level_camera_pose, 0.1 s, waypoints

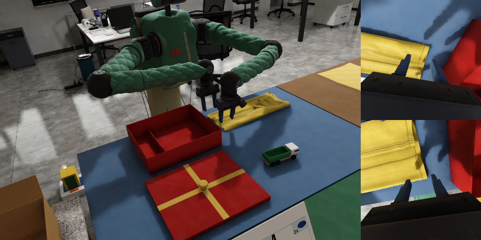R 82 702 1215, 6 99 -12, -90 0 -43, 51. L 150 700 1092, -7 99 14, -91 0 -42, 51. Camera 761, -5 53 84, 99 10 0
R521675554506599488410500457051 L538675523493599514409500458051

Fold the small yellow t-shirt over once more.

R521676554506599487410500457051 L536676523493599514410500457051
